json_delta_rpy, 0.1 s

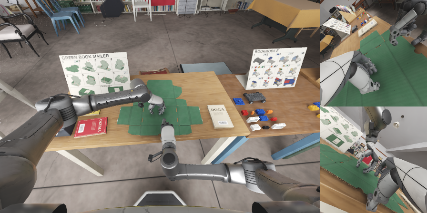R 496 -29 32, 63 -1 -78, 78 -1 63, 38, tips 13 11 124, 17 84 124, 7 47 80, -11 43 71. L 624 21 21, -1 11 -99, -17 98 11, 32, tips 15 -27 134, 24 -73 135, 6 -76 136, -11 -76 131. Base. Head 0 50. Camera 125 0 681, 64 -1 -77, -1 -100 0

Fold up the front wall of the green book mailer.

{"right": {"position": {"x": 0.9, "y": -0.3, "z": 3.6}, "rotation": {"roll": -0.1, "pitch": -0.8, "yaw": 0.0}, "grip": 0.22}, "left": {"grip": 0.42}}
